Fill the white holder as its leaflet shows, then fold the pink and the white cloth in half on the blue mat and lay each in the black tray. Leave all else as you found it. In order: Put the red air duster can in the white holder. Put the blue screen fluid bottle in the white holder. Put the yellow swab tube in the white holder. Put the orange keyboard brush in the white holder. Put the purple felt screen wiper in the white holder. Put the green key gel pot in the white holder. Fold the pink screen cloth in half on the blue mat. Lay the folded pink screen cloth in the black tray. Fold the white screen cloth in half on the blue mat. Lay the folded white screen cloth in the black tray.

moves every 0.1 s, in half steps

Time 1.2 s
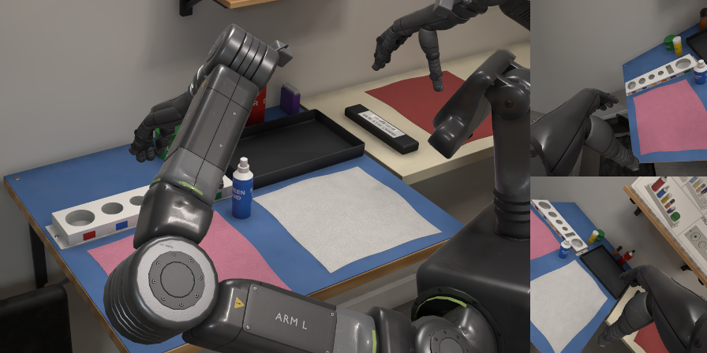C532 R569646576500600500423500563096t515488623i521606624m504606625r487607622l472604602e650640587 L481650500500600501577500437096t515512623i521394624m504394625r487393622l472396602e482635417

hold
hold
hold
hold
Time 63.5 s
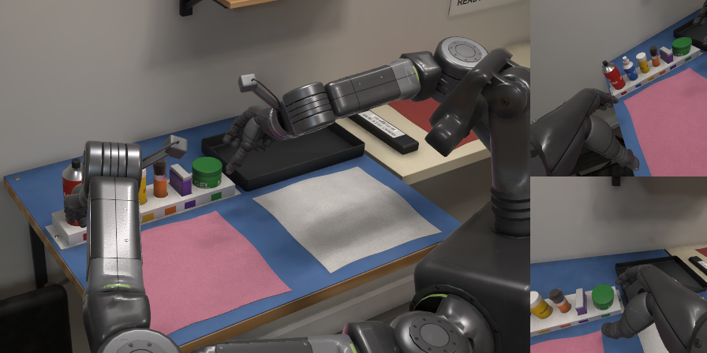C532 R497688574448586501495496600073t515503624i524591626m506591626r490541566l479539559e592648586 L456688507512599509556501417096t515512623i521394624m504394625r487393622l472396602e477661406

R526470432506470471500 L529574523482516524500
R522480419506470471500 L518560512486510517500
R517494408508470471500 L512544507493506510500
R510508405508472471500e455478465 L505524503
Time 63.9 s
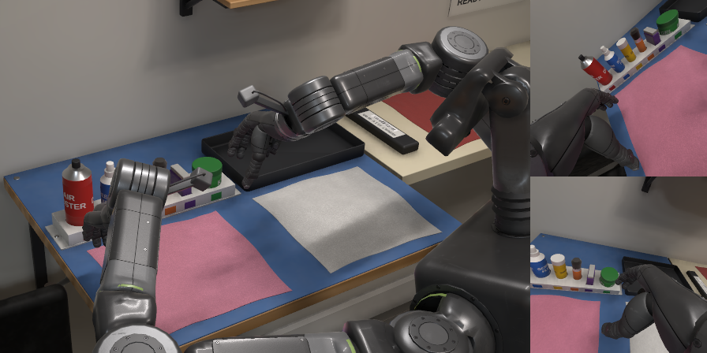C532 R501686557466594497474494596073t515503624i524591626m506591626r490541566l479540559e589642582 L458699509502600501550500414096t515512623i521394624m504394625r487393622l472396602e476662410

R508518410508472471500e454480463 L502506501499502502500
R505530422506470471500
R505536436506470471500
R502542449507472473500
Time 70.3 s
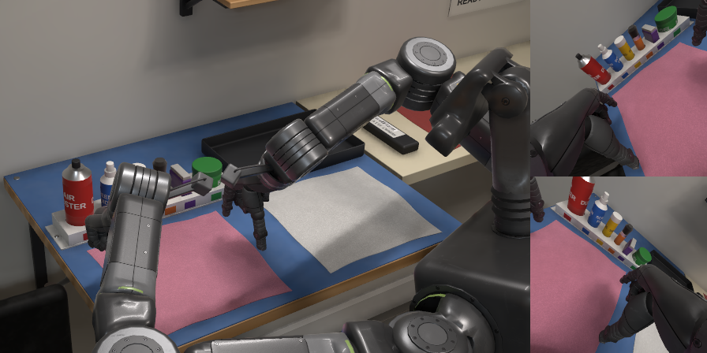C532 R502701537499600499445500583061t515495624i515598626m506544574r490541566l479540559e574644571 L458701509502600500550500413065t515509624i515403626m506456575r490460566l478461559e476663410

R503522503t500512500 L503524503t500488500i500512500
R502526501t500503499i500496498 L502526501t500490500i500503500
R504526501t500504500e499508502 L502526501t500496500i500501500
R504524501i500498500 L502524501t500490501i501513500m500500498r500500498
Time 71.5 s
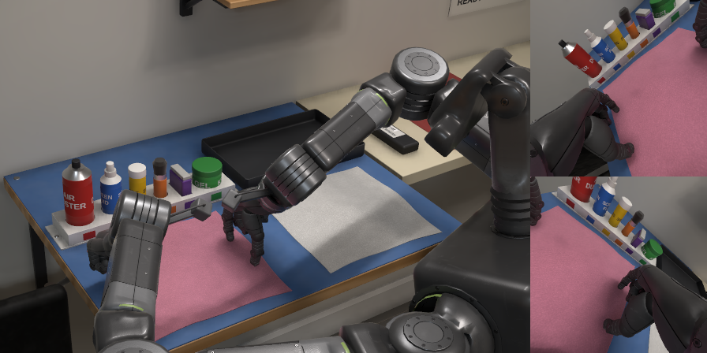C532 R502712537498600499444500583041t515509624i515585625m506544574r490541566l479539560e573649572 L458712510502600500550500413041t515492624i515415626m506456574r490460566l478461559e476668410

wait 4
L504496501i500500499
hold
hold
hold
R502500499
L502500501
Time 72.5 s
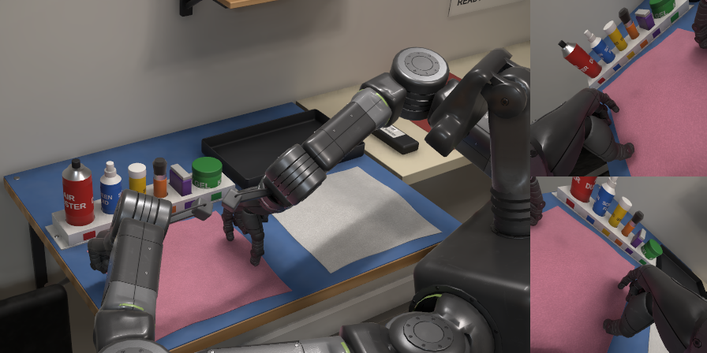C532 R502712538498600499444500583041t515509624i515585625m506544574r490541566l479539560e573649572 L458712510502600500550500413041t515492624i515415625m506456574r490460566l478461559e476668410

hold
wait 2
R502500501 Li500500501
L502498499
hold
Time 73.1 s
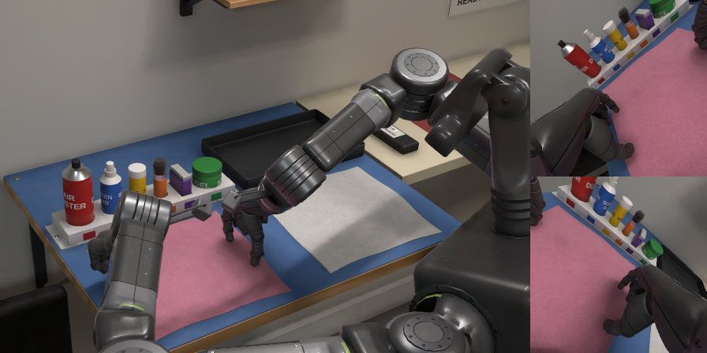C532 R502712538498600499444500583041t515508624i515585625m506544574r490541566l479539560e573649572 L458712510502600501550500413041t515492624i515415626m506456574r490460566l478461559e475668410

L502500499
hold
L502500499500498500500
hold
Rt499500500 L502500499500500500500
hold
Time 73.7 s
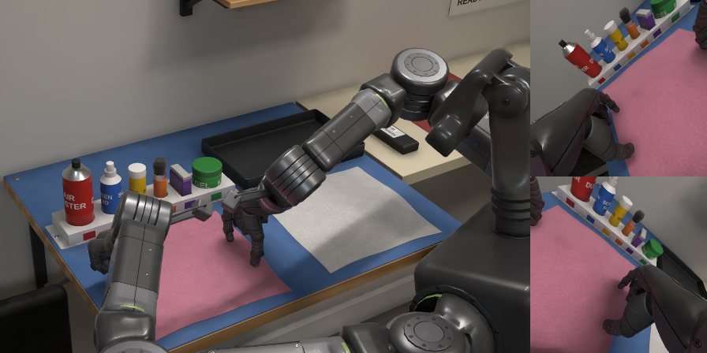C532 R502712538499600499444500583041t515508624i515585625m506544574r490541566l479539560e573649572 L458712510502600501550500413041t515492624i515415626m506456574r490460566l478461559e476668410

hold
R504500499t500505500i500495500 L504498499t500495500i500504499
R505500496
Ri500495500 L504498499t500495500i500505500
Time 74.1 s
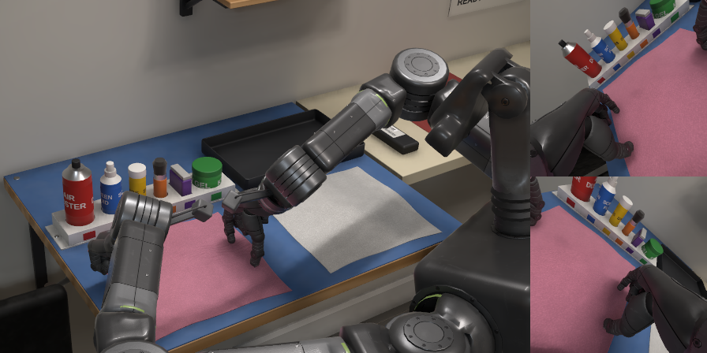C532 R503712537499600499444500583037t515510624i515581625m506544574r490541566l479539560e573649572 L459712510502600501550500413037t515489624i515418625m506456574r490460566l478461559e476668409

Rt500504500i500495500 L504498499t500496500i500505500
Rt500504500i500495500 Lt500496500i500505500
Ri500495500 Lt500496500i500505500
Rt500504500i500495500 Lt500496500i500505500
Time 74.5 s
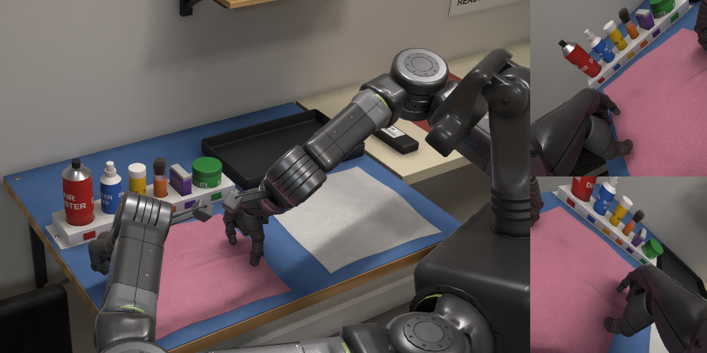C532 R503712537499600499444500583034t515512624i515577626m506544574r490541566l479539560e573649572 L459712510502600501550500413031t515486624i515422625m506456574r490460566l478461559e476668409

Rt500505500i500495500 Lt500496500
Ri500495500 Lt500496500i500504500
Rt500505500i500494500 Lt500496500i500504500
Rt500505500i500494500 Lt500496500i500505500
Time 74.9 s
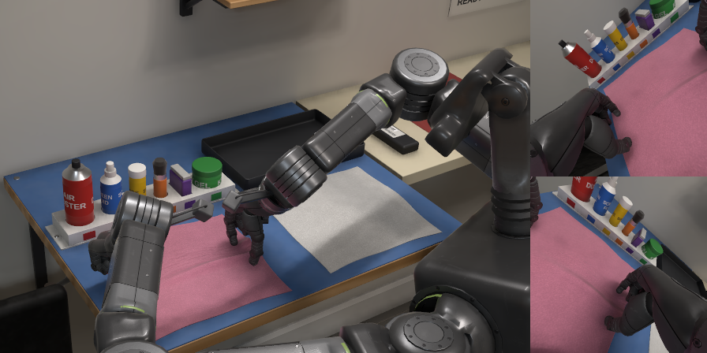C532 R503712537498600499444500583029t515514625i515574626m506544574r490541566l479539560e573649572 L459712510502600501550500413026t515482624i515425625m506456574r490460566l478461559e476668409

Rt500505500i500493500 Lt500496500
R504500499t500505500i500493500 Lt500496500i500505500
Rt500505499i500492499 Lt500496500i500505500
Rt499505500i500491499 Lt500496500i500505500
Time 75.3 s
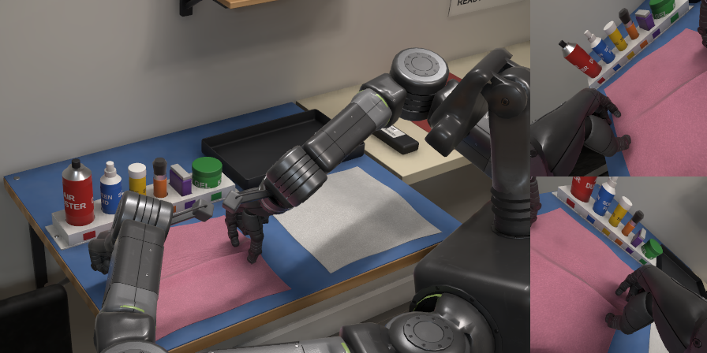C532 R503712537498600499444500583022t515519624i515569626m506544574r490541566l479539560e573649572 L459712510502600501550500413021t515477624i515427626m506456574r490460566l478461559e476668409

Rt499505500i500492499 L503500497t500496500i500506500
Ri501493500 Lt500496500i500507500
Rt500505500i501494500 Lt500496500i500508499
Rt500506500i501494500 Lt500496500i501509499
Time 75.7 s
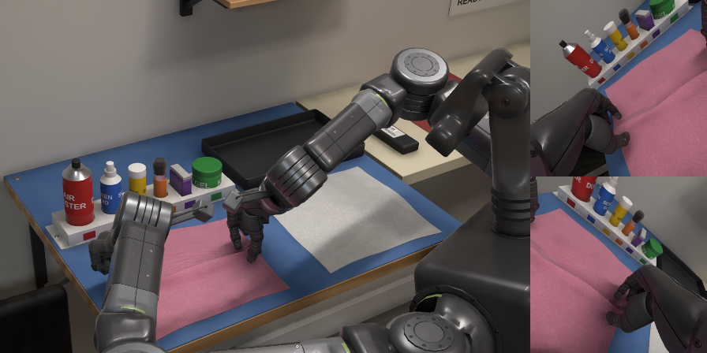C532 R503712537498600499444500583015t515522625i516562626m506544574r490541566l479539560e572649572 L459712510501600501550500413014t515473624i515432626m506456574r490460566l478461559e476668409

Rt500507500i501493500 L502500499t500496500i501508499
Rt500507499i501492499 Lt500496500i501507500
R503502497t500507500i501491499 Lt500496500i501506500
Ri501491498 Lt500496500i501507500
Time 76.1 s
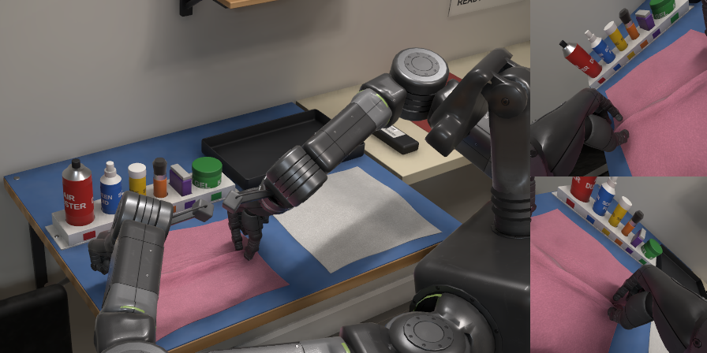C532 R503712537498600499444500583005t515530625i516557627m506544574r490541566l479539560e572649572 L459712510501600501550500413007t516468625i515436627m506456574r490460566l478461559e476668409

Rt499505500i501491498 Lt500496500i501509499
Rt500507499i501493498 Lt499495500i500505499
Rt500507499 Lt499495500i500502499
Rt500507499 Lt500495500
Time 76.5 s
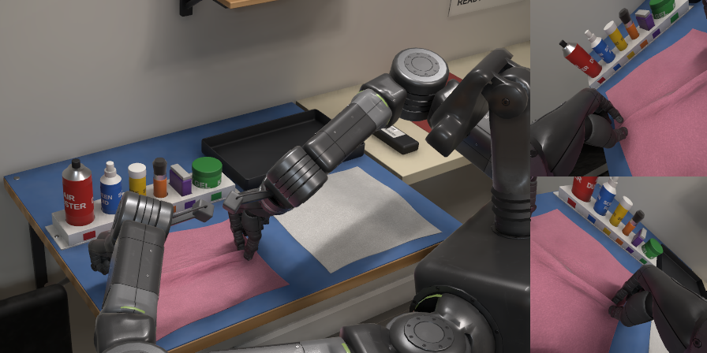C532 R503712537499600499444500583000t515533625i517549625m506544574r490541566l479539560e572649572 L459712509501600501550500413000t515463625i516439626m506456574r490460566l478461559e476668409

Rt500507498i500498499m500500499r500500499 Lt500495500
Rt501513496i502491497m500500497r500500497l500500498 Lt500495500
Rt502519493i503484493l501500497 Lt500494500
Rt502519493m500500497r500500497 Lt500494500
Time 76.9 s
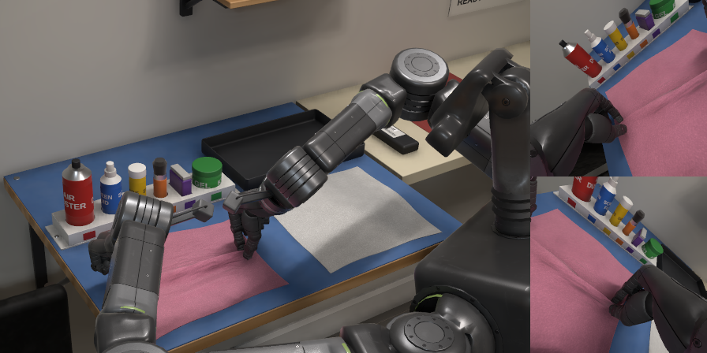C532 R503712537499600499444500583000t515534625i518548625m506544572r490540564l479539557e572649572 L459712509502600501550500413000t515458625i516439626m506456574r490460566l478461559e476668409

Rt502520493i503484492m500500497r500500497l501501497 Lt500494499
Rm500500497r500500497 Lt500493497i501508498m500500499r500500499
Ri503484493m500500497r500500497l500500498 Lt501486495i502517495m500500497r500500497l501500498
Rm500500497r500500497l500500498 Lt502482493i504522493
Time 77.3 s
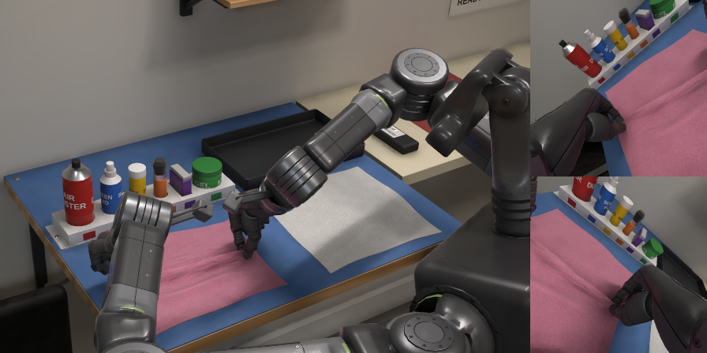C532 R503712537499600499444500583000t515535625i517549625m506544568r490540560l479540555e572649572 L459712510502600501550500413000t515455625i516441626m507456572r490460564l479461558e476668409

Rm500500497l500500498 Lm500500497r500500497l501500497
Rm500500497r500501497l500501498 L504500499m500500497r500500497
Rt502521493i503483492m500500497l500501498 Li501519492m500500497r500500497l500500498
Lt500480493i501521492m500500497r500500497l500500498
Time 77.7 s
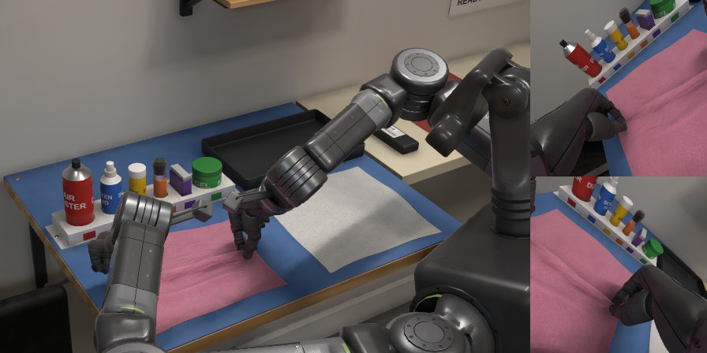C532 R503712537499600499444500583000t515535625i517548625m506544564r490541557l479541552e572649572 L459712509501600501550500413000t517455625i518442626m507456569r490460561l479460555e476668409

R502500501m500501498r499501499l500501499 Lm500500497r500500497l500500498
L504498501t499481492m500500497r500499497l500499498
R501498502r500501499 L502496501t501481493i493516493m500500497l500499498
R501494502r500501499 L502492501m500500497l500499498
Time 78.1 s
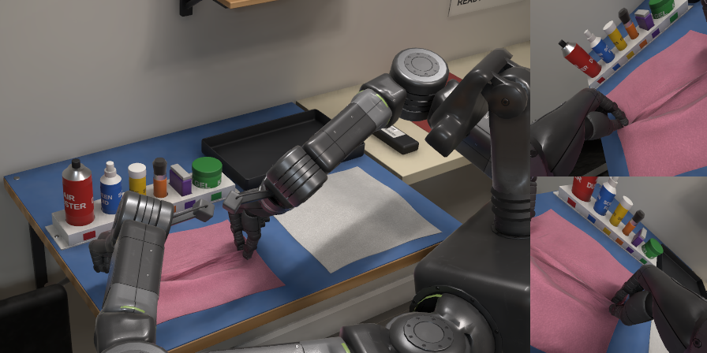C532 R503712537499600499444500583000t515535625i518549625m506545563r490542556l478542551e572649572 L459712510502600501550500413000t509448623i522450625m506454566r490460558l478459553e476668409

R502480501 L502478499m500500497r500499499e500486500
R504462499 L501460498i500512494m501501499l500499499
R506442498 L503440495r500499499l500499499
R507432496 L505432494501500502500i499512494r499499499
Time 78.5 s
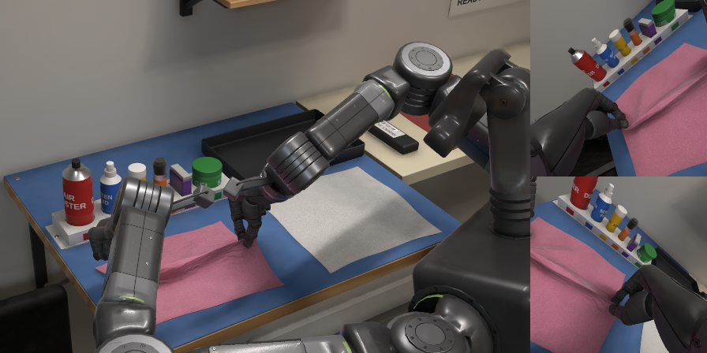C532 R503704536498600499444500583000t515535625i518549625m506545563r490543556l478542551e573646572 L459704509502600501550500413000t511448623i524454623m506452565r490459557l478458551e476665409

R507438496e509468493 L505438494i496508496m500502499r499499499
R505452496502502499500e505468490 L505452496r500498499
R504472499e503484495 L501470498t507487495
R502488499e499494496 Li499510495r500499500
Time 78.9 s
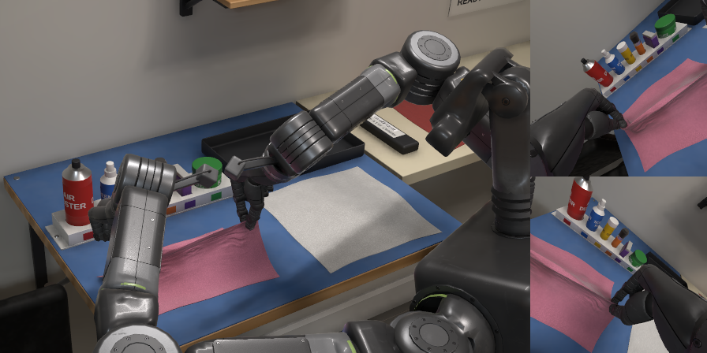C532 R503696536499600500445499583000t515535625i518549625m506545563r490543556l478542551e575640570 L460696508501600501550501413000t507448622i520453623m506451565r490457556l478458551e476661409

Re498504501
hold
L502498499
hold
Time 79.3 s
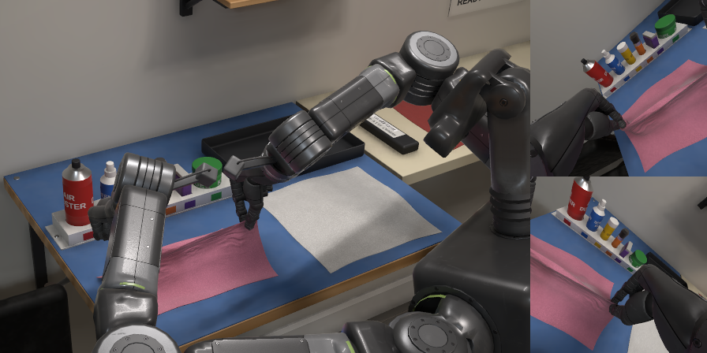C532 R503696536499600500445499583000t515535625i518549625m506545563r490543556l478542551e574641570 L460696509501600501550501413000t506448622i518453623m506452565r490457556l478458551e476661409

R507494496 L505494494
R516478485500498500500 L512478482
R525460470 L522458467500498500500
R532444458501498502500 L532442453
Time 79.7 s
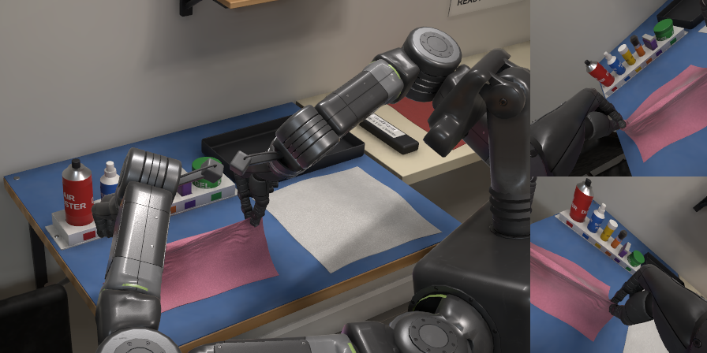C532 R506691532498600500444499583000t515535625i518549625m506545563r490543556l478542551e575638570 L463691504501600501550501414000t506448622i518453623m506452565r490457556l478458551e477660407

R536436452500496500500 L536434446501496502500
R535438455500496500500e506458477 L533438449
R529452464e510454478 L528450459e513482471
R517480480e510464483 L516478477498498499500
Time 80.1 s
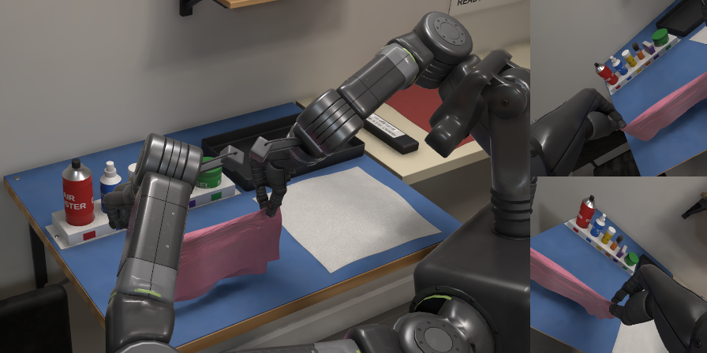C532 R511680524498600500443499582000t515535625i518549625m506545563r490543556l478542551e576630566 L469680496500600502552502414000t506448622i518453623m506452565r490457556l478458551e479657399

R504506501e507484494 L503504495
R490526522e503508510 L488528518
R479532537e501520516 L476534534500500500500
R474534547e499526519 L469532544
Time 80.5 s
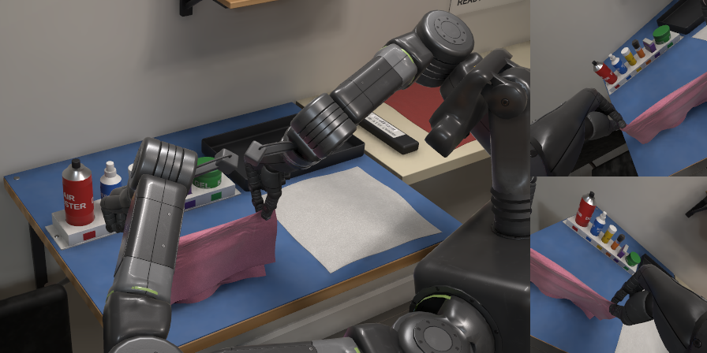C532 R508685528498600500442499582000t515535625i518549625m506545563r490543556l478542551e577630566 L466685499501600501552501415000t506448622i518453623m506452565r490457556l478458551e479658401

R473534550e502526520 L470534546
R474538547e496540524 L472538546
R475542545e492546523 L472542541
R475546545e493544521 L472544541e493510519
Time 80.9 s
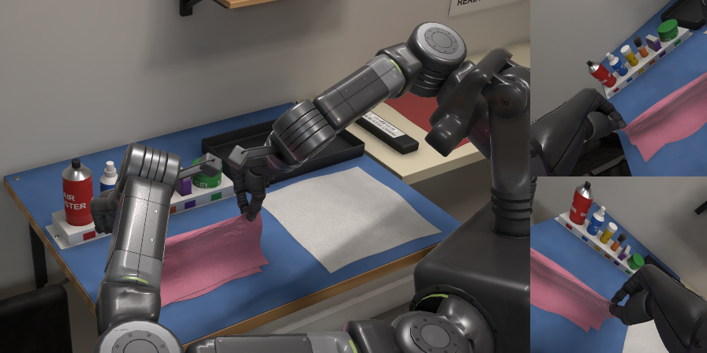C532 R503693536499600500442499582000t515535625i518549625m506545563r490543556l478542551e576636570 L460693508501600502552501415000t506448622i518453623m506452565r490457556l478458551e476659408

R475548545e497536518 L472548539e490516538
R477548544 L472546539
R477548542 L474548541
R477548542 L474546539
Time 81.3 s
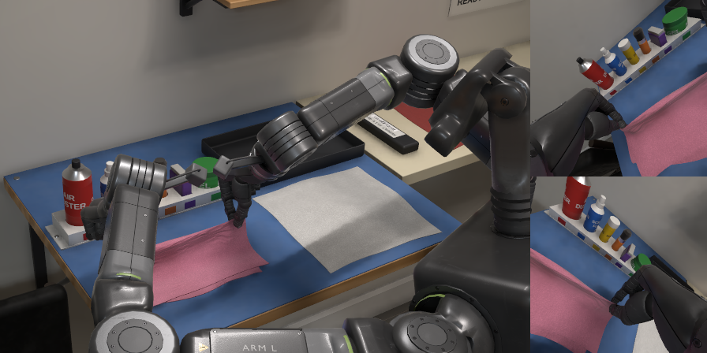C532 R497702544499600500442499582000t515535625i518549625m506545563r490543556l478542551e575643572 L455702516501600501552500415000t506448622i518453623m506452565r490457556l478458551e475662416

R477546542 L474546539
R479542537 L476540534
R484534532 L481534528
R493520519 L490518515
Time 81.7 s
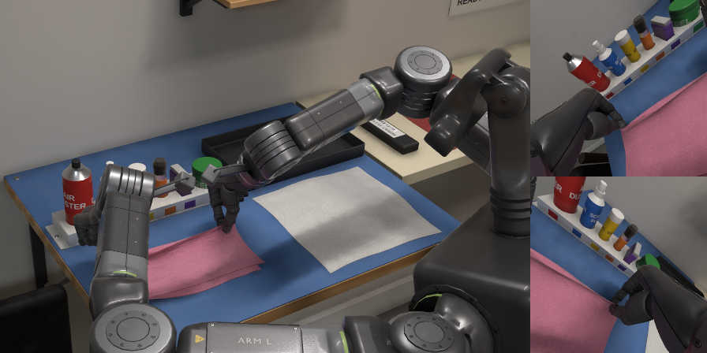C532 R493710551498600500443499582000t515535625i518549625m506545563r490543556l478542551e574649574 L451710523501600501552500415000t506448622i518453623m506452565r490457556l478458551e474666422

L497506505
hold
hold
L499498498
R503498503t501515495i501489495m500500502r500500501l500500501 L499496498t510493498i500505497m501503501r500501501l500501501
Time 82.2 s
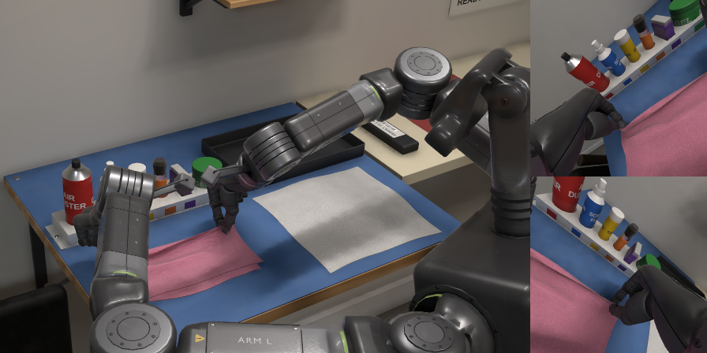C532 R493710551498600500443499582000t515535625i518549625m506545563r490543556l478542551e574649574 L451710523501600502552501415000t506448622i518453623m506452565r490457556l478458551e474666423

R503492503t500500498i499506500m500499506r500500503l501499504 L499492498t508512502i498490501m501501502r500500503
R505486503t500486500i498524502m500498510r500498508l501498507 L499486498t507525503i497475503m501503505r500502508l501502504
R504478501t500482500i498526500m500499508r500498505l500499504 L499476498t507529503i496471503m500505508r500502505l501502507
R502470499i499520500m500499504r500499503e503484497 L502468499t512535502i496468503m500503507r500501503
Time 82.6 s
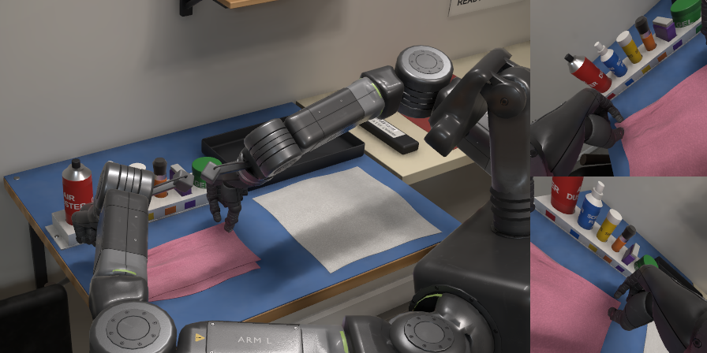C532 R493708551498600500443499582016t515525624i515568626m506543572r490541562l479540557e575648574 L450708523501600501552501415008t511467624i516433625m506456570r490459562l479461555e474666423

R502466499t500493500i500508499m500500502r500500502l500500502e503480495 L502464501t505517500i499489500r500500502
R502468499i500502500l500500502 L504468501t502506500i500499500r500500502l500500502
R502480499r500500502 L502480501t499499500r500500502
R502490501r500500502l501499501 Lt499498500i500503500r500500502
